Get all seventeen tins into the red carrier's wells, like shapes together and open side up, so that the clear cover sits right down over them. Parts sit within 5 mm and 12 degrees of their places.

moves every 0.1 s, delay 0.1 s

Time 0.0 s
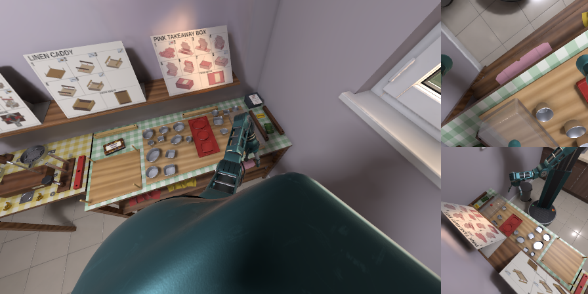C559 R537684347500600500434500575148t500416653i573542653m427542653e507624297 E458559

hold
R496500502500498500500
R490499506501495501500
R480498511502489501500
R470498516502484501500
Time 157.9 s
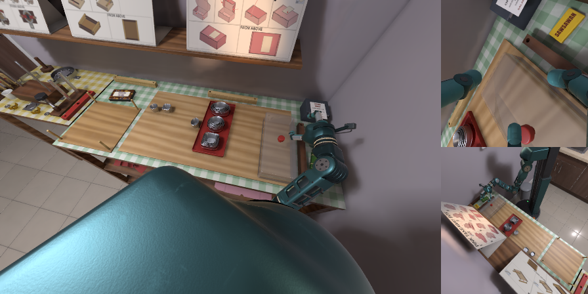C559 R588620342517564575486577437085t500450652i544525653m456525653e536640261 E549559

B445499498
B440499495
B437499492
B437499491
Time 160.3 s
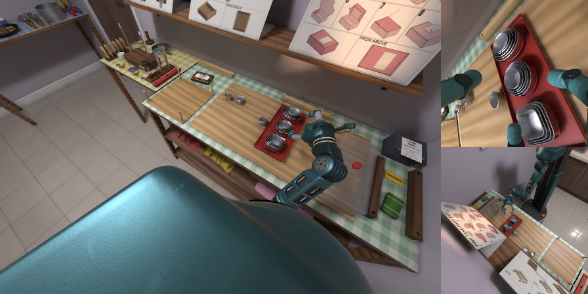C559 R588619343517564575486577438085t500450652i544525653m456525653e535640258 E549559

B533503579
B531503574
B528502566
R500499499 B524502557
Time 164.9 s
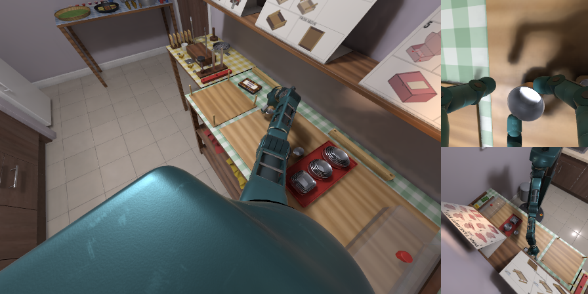C559 R571650403500594534499534406049t500468652i529517652m471517652e542602308 E549559

R500498500t500508497i486492495m514492495
R501491499
R502483496
R505476489t500501500
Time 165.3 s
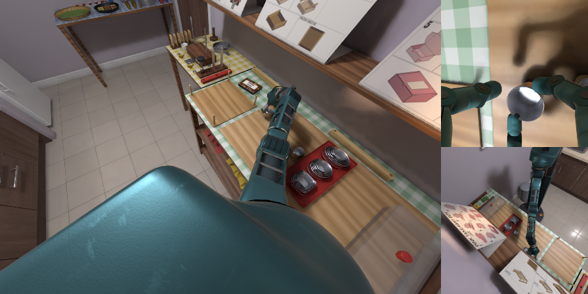C559 R571648403500594534499534406042t500475649i528516652m472516652e542602308 E549559

R509474481t500499500i488493496m512493496
R514480472i489494496m511494496
R517489465t500498500
R519494458t500499500
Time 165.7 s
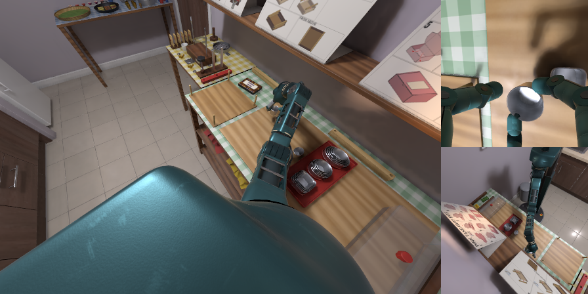C559 R575638395501594535499535406042t500476649i528516652m472516652e544608303 E549559

R521496455t500501500i488493496m512493496
R523497453
R523497453
R523496453
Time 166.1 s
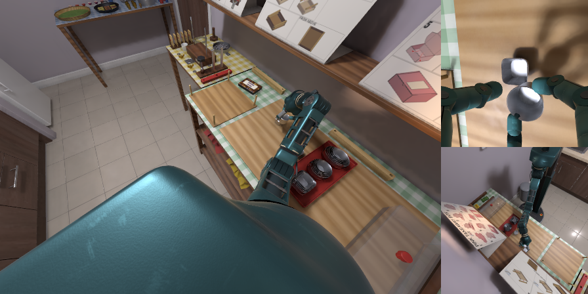C559 R584636376501594535499535406042t500476649i528516652m472516652e547617292 E549559

R523496453
R523497453t500499500
R523497453i489493496m511494496
R523496453
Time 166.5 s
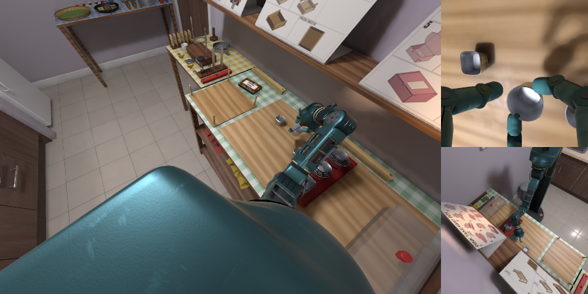C559 R593634356501594535499535406042t500476649i528516652m472516652e552622281 E549559

R522497453i488493496m512493496
R522496454t500501500
R523496454
R521498456
